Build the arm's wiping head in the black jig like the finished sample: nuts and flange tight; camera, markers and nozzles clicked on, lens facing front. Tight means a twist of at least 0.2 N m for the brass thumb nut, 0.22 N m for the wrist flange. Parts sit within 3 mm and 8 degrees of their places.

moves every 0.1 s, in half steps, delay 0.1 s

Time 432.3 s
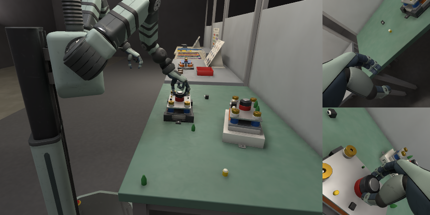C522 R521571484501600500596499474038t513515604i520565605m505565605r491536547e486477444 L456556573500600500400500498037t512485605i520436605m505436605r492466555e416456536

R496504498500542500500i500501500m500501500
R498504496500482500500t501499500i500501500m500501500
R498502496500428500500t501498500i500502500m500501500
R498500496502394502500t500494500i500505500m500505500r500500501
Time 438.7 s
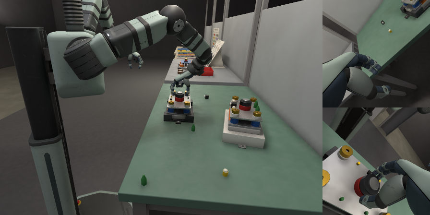C522 R522572484499600500402499519047t513510605i520569605m505569605r491534555e506493430 L457556573500600500400500498037t512485605i520436605m505436605r492466555e416456536

R496500496498470500500t500504500i500495500m500495500
Rt499504500i500501500
Rt500501500i500499500m500499500
R502502496500506500500t500508499i499496500m500496499r500500499
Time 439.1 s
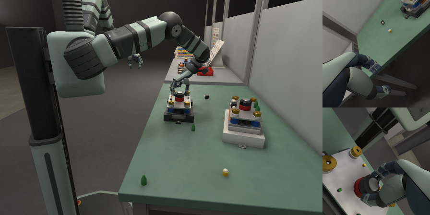C522 R521571484500600500400500496040t512513605i520567605m505565606r491534555e504498437 L457556573500600500400500498037t512485605i520436605m505436605r492466555e416456536

R500502496500540500500t502515497i499491499m500492497r500500497
R500502496500578500500t502518496i499490498m500489497
R502502496500600500500m500490497
R500500494500604500500t502518496i499489498m500489497r500500498
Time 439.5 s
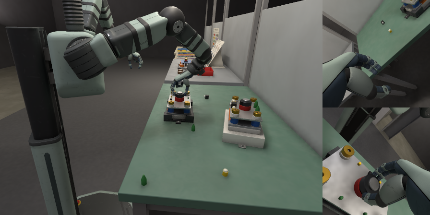C522 R522572484499600500405499531036t512516604i520565605m505564605r491534553e505494432 L457556573500600500400500498037t512485605i520436605m505436605r492466555e416456536

R500500494500606498500t502517496r500500498
R498500496500606498500t502516497r500500498e493454426
R498500496500606500500i499490499r500500498
R498500494502604500500t502516497m500491498r500501498
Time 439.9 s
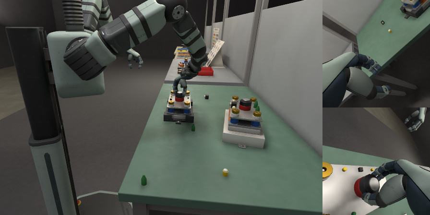C522 R522572484500600500452500588036t512515604i520565605m505564605r491534551e505484417 L457556573500600500400500498037t512485605i520436605m505436605r492466555e416456536

R498500494500604500500t503514497i499492499r500501498
R498500496500604500500t503513498m500493499r500501498
R496500496500604498500t503511498i499493499
R494500496500604498500t502510498r500501499
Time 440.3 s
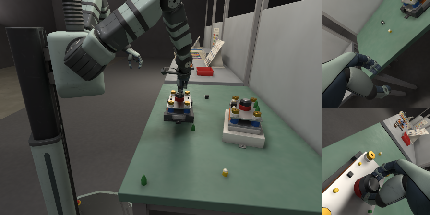C522 R522572484499600500525500597037t513515604i520565605m506564605r491535548e501477410 L457556573500600500400500498037t512485605i520436605m505436605r492466555e416456536

R494502498498604500500i499494499r500501499
R496502498498604500500
R496502498500604498500i499493499
R496504498500604498500
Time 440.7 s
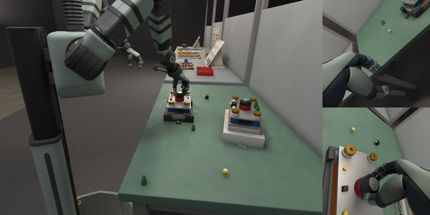C522 R521572484500600500584500555037t513515604i520565605m505564606r491536547e492470424 L457556573500600500400500498037t512485605i520436605m505436605r492466555e416456536

R496504498500606498500t501512498
R498504500498606500500t501510499i499495500m500495499e466536587
R498504500498606500500t500504500i500498500m500498500e493556571
R498504500500600498500t501500500i500501500m500501500e512570557
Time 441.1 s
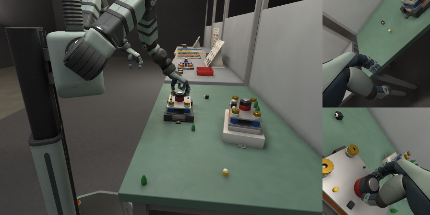C522 R521572484500600500599500483037t512514604i520564606m505563606r491536547e482474444 L456556573500600500400500498037t512485605i520436605m505436605r492466555e416456536

R496504500500568500500t501500500
R496504498500524500500t502500500i500502500m500502500
R498502496500466500500t501500500i500502500
R498502494500416500500t501498500i500503500m500503500
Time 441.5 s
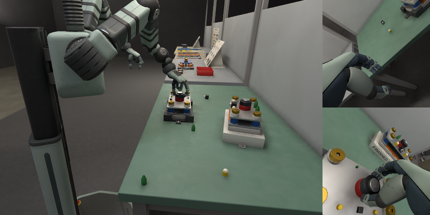C522 R521572484501600500587499450041t513512605i520566605m505566606r491536547e484483451 L457556573500600500400500498037t512485605i520436605m505436605r492466555e416456536

R498500494500390502500t500495500i500506500m500506500r500499502e532454418
R498500496500386502500i500504500r500499504
R500500498502388502500r500499504
R500500498502388500500r500499505e540484389
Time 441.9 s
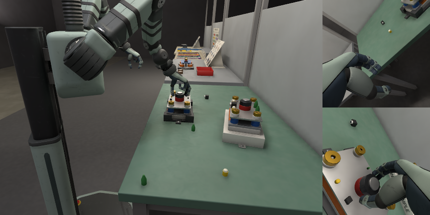C522 R521572484500600499597500524050t513508605i520571605m505571606r491535550e490475436 L457556572500600500400500498037t512485605i520436605m505436605r492466555e416456536

R500500498502390500500r500499504e520482410
R500500498502392500500r500499504e513490433
R502498498502388502500
R504500498502386502500
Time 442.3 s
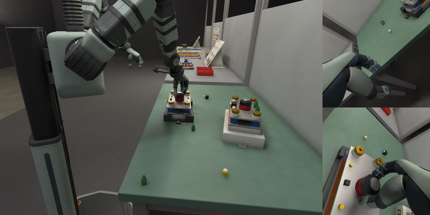C522 R521572484501600500552500586051t513507605i520571605m505572606r492534555e495472418 L457556572500600500400500498037t512485605i520436605m505436605r492466555e416456536

R506502498502384502500
R504504498500382500500
R502502500500382500500
R498500500500384500500
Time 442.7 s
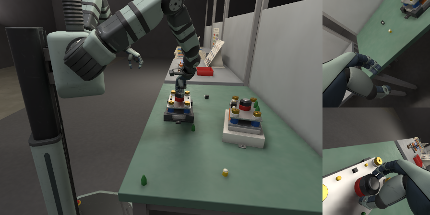C522 R522572484500600500471500596052t513507605i520571605m505572606r492534555e502479413 L457556572500600500400500498037t512485605i520436605m505436605r492466555e416456536

R498500500500386500500
R498502500500386502500t499501500m500499500
R498504498500384502500t499504500i500496500m500495500
R498504498500386500500t500505500i500495500
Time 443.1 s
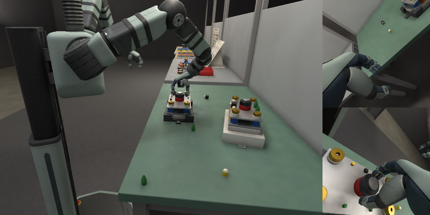C522 R522572484499600500410499543051t513507605i520571605m505571606r492534555e505490426 L457556573500600500400500497037t512485605i520436605m505436605r492466555e416456536

R498502496500418500500t500505500m500495500
R496500496498464500500t500504500i499500500m500494500
Rt500504500i500501500
Rt500501500i500499500m500498499
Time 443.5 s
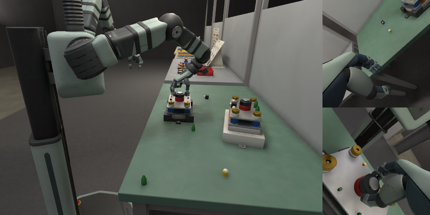C522 R522572485499600500400499497041t513513605i520568606m505565606r492534555e505499437 L457556573500600500400500498037t512485605i520436605m505436605r492466555e416456536

Rt500505499i500495499m500497498r500500499
R500502496500534500500t501513498i499492499m500493497r500500498
R500500496500578500500t502519496i499490499m500489497
R500498494502606500500r500500498
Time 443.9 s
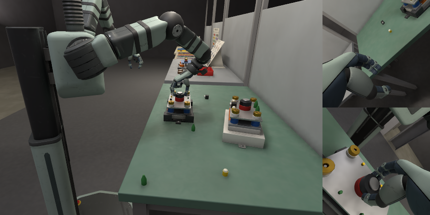C522 R522572484499600499401500513038t512515604i520566605m505565605r492534554e505498435 L457556573500600500400500498037t512485605i520436605m505436605r492466555e416456536

R500500494502614500500t502519496i499489499m500488498r500500498
R500500494500618500500t502518496r500500498e492440420
R498500496500618500500t502517496i499490498r500500498
R498500496500616500500t502515497i499491498m499490497r500500498
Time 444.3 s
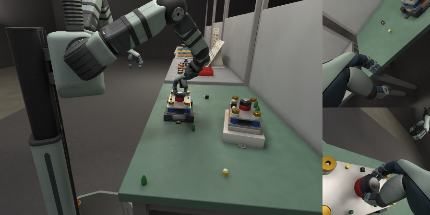C522 R522572484499600500442499581036t512516604i520565606m506564606r492534552e505486420 L457556573500600500400500498037t512485605i520436605m505436605r492466555e416456536

R498500494500616500500t502513498i499493499m499492498r500500498
R498500494498616500500t502512498i499494499m500493498r500500498
R496500496498616498500t502511498m500493498r500501498
R496500496500614498500t502510498i499494499m500493498r500501498e459462543
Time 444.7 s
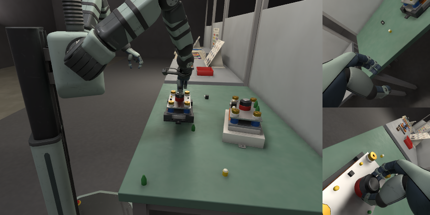C522 R522572484499600500520500598037t512515604i520565605m505564606r492534549e500476412 L457556573500600500400500498037t512485605i520436605m505436605r492466555e416456536

R496500496500612498500e468480554
R496502498500610498500t501511498r500501499e477500568
R496502498500610498500t501513498i499493499m500492498r500501499
R496502498500612498500t501514497
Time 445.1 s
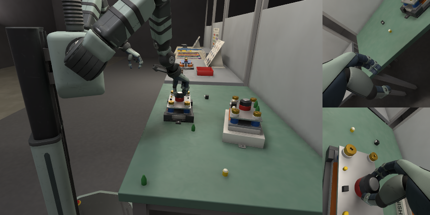C522 R521572484500600500584500554037t513515604i520565605m505564605r492535548e494472423 L457556573500600500400500498037t512485605i520436605m505436605r492466555e416456536

R498502498498616498500t501515497i499493499m500492498r500501499
R498502500498616498500t501507499i500496500m500496499e465540597
R500502500500616498500t501500500i500501500m499500500r500500501e482558581
R498502500502590498500t500499500m500501500r500499501e498556556
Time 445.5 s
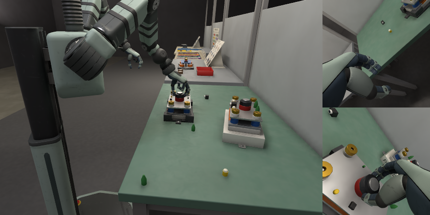C522 R521572484500600499597499475038t512514604i520565605m505564605r491536547e485476445 L456556573500600500400500498037t512485605i520436605m505436605r492466555e416456536

R496502498502548500500t501500500m500501500
R498502496500490500500t501500500i500501500m500501500
R500502496498432500500t501499500i500502500m500501500
R500500494500396500500t500495500i500505500m500505500
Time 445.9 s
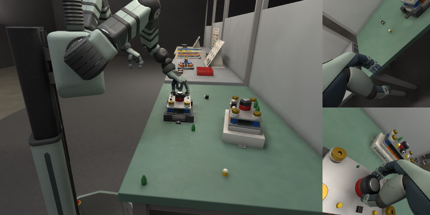C522 R521572484501600500590499457041t513512604i520566605m505566606r491535548e485483451 L457556573500600500400500498037t512485605i520436605m505436605r492466555e416456536

R498500494502386502500t500494500i500505500m500506500r500499504
R498500496502386502500t500496500i500503500m500504500e548472390
R500500498500388502500r500499505
R502500498500390500500r500499504e529484400
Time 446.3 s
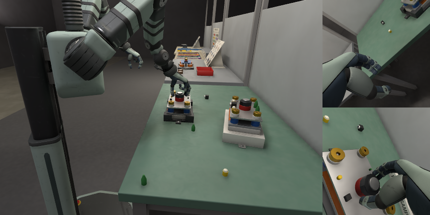C522 R521572484500600500593500536051t512508604i520571605m505571606r492534551e491474433 L457556572500600500400500498037t512485605i520436605m505436605r492466555e416456536

R502500498502390500500r500500504e507482427
R500498498502390502500
R502498498502388502500
R504502498502384502500
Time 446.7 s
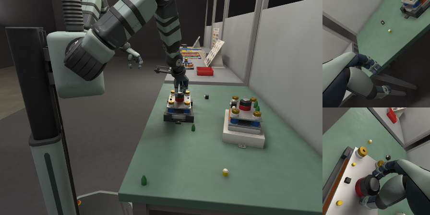C522 R521572484500600499541501591051t513507604i520571605m505571606r492534555e496472416 L456556573500600500400500498037t512485605i520436605m505436605r492466555e416456536

R504504498502382502500
R502502500502382502500
R500502500502384500500
R500500500500384500500
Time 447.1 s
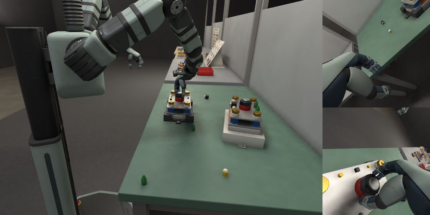C522 R522572484499600500459499591051t513507604i520571605m505571606r492534555e503481414 L457556572500600500400500498037t512485605i520436605m505436605r492466555e416456536

R498502498500386500500
R498502498500386500500t500503500i500497500m500497500
R498502498500386500500t500506500i500495500m500495500
R498502498498402500500i500495500m500495500
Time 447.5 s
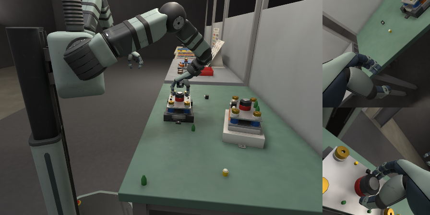C522 R522572484500600501405500531049t513508604i520570605m505570606r492534555e506492428 L457556573500600500400500498037t512485605i520436605m505436605r492466555e416456536

R496502496498444500500t500505500i500499500m500495500
R498500496t500504500m501500500
Ri500498500m500498499
Rt501509499i499494500m500495499r500500498
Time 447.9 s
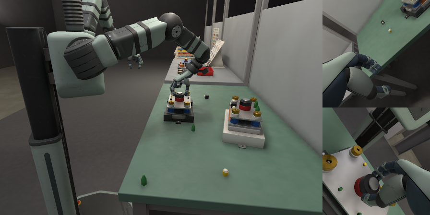C522 R522572484500600500400500496041t513514604i520568605m505567606r492534555e504499437 L457556573500600500400500498037t512485605i520436605m505436605r492466555e416456536

Rt501516497i499490499m500491498
R498502496500504500500t502518496i499490499m500490497r500500497
R498502496500538500500t502519496i499488498m500488497
R498502496500580500500r500500498
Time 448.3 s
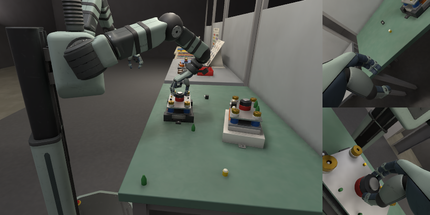C522 R522572484500600500400500500037t512516604i520566605m505565605r492534553e504499437 L457556573500600500400500498037t512485605i520436605m505436605r492466555e416456536

R498502496502606500500r500500498
R498502496502614500500i499490499m500490498r500500498
R498502496500614500500t502517496i499491499m500491498r500500498
R498502496500614500500t502516497i499492499m500492498r500500498e489450431
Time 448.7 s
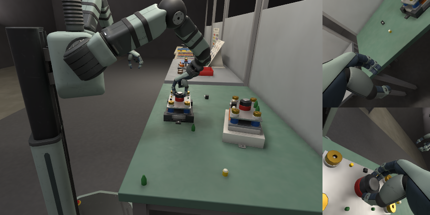C522 R522572484500600500427500568037t512515604i520565605m505564605r492534551e505488424 L457556572500600500400500498037t512485605i520436605m505436605r492466555e416456536

R496502496500614500500t502515497r500501498
R496502496500614500500t502513498i499494499m500494499
R496502498500614500500t501505500i500498500m500497500r500499500
R496502498500610498500t501500500i500501500m501500500r500499501
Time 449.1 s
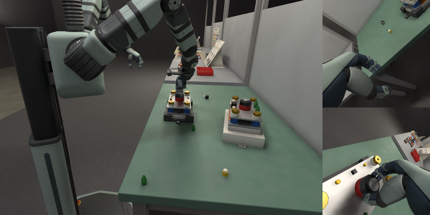C522 R521572484499600500500500600037t512515604i520565605m505565605r492535549e501478412 L457556572500600500400500498037t512485605i520436605m505436605r492466555e416456536

R496500498500576498500t501500500m500501500
Rt501500500i500501500
R500502498500472500500t500499500i500501500m499500500
R502504498500422500500t500497500i500502500m500501500
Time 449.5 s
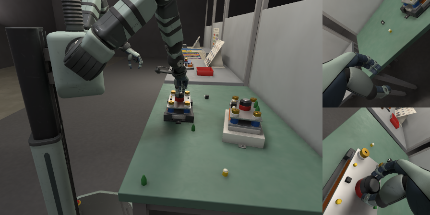C522 R521572484500600500541500591040t512514605i520566605m505567606r492534550e497473415 L456556573500600500400500498037t512485605i520436605m505436605r492466555e416456536

R504504496500394500500t500493500i500506500m500505500r500500502
R502502498502386500500t501499500i500499500m500498500r500500506
R500500500502386502500i500495500m500495500
R498500500500388500500t501501500i500495500
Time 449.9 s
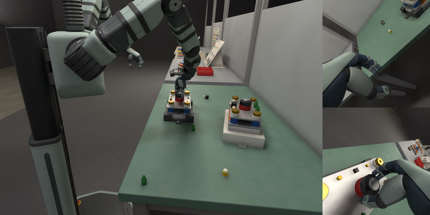C522 R522572484500600501469499595046t512509605i520569605m505568606r492534553e502479414 L457556572500600500400500498037t512485605i520436605m505436605r492466555e416456536

R498502500500422500500t500501500m500499500
R498502496t500507499i499497499m500497498r500500499
R498502494500494500500t501515498i499494499m500494498r500500497
R498500494500500500500t501522496i499490498m500490497
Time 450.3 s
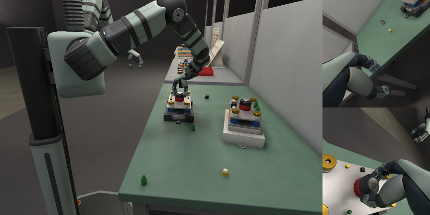C522 R522572484500600500430499572039t512513604i520565605m505564605r492534555e505486421 L457556573500600500400500498037t512485605i520436605m505436605r492466555e416456536

Rt502519496
Rt502520495i499487498m500488497r500500498
R498500496500520500500t503525493i498485497m500486496r500500498
R498500496500544500500t503526493m500485496r500500498
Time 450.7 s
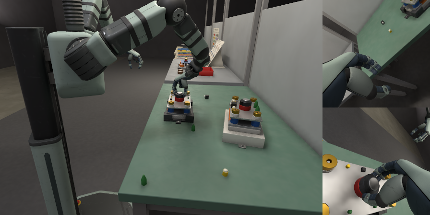C522 R522572484500600500431500572036t512515604i520564605m505563605r492534552e505486421 L457556573500600500400500498037t512485605i520436605m505436605r492466555e416456536

R498500494500560500500r500500498e495476462
R500500494500560500500t505527493r500500498
R500500496500548500500t507525494m499486496r500501498
R500502498500498500500t508523494i499488498m499487496r500501498
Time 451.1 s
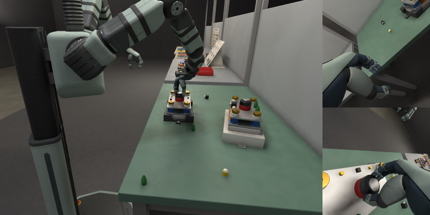C522 R521572484499600500464499593036t509515604i520564605m506564605r492534549e504482415 L457556573500600500400500498037t512485605i520436605m505436605r492466555e416456536

hold
hold
Rr500501499
hold
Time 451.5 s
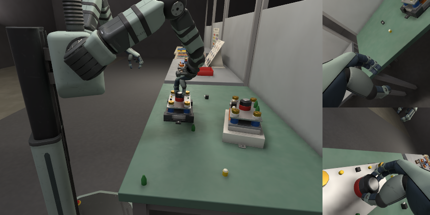C522 R522572484500600500459500591036t512515604i521564605m505563605r492536547e504482415 L457556573500600500400500498037t512485605i520436605m505436605r492466555e416456536

Rt505522495m499488497
R496500494500510500500t505520496i498489498m500489497
R496500494500522500500t505519496
R498500494500532500500t506518496i498490498m500490497
R498500494500534500500
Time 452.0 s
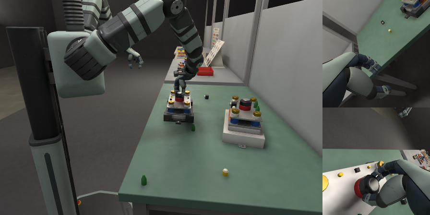C522 R522572484499600500468500595036t510514604i520564605m506563605r492536547e503481414 L457556573500600500400500498037t512485605i520436605m505436605r492466555e416456536

R498500494500534500500t508518496
R498500494500534500500t509520496m499488497
R500500494500530500500t511521495i498489498m499487496
R500500496500522498500
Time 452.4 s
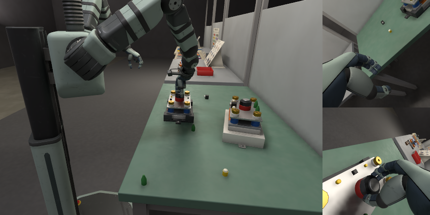C522 R521572484499600500490500599036t511515604i520563605m505564606r492536547e502479412 L457556573500600500400500498037t512485605i520436605m505436605r492466555e416456536

R502502496500516498500m499486496
R504502496500514500500t507522495i498489498
R504500496500514500500m499485495
R500502496500498500500
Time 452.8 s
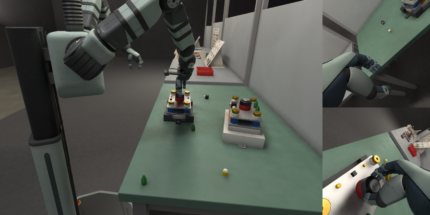C522 R521572484499600500499500600036t512515604i520563605m505565606r492536547e501477412 L457556573500600500400500498037t512485605i520436605m505436605r492466555e416456536

hold
hold
hold
hold
R502502496500510498500
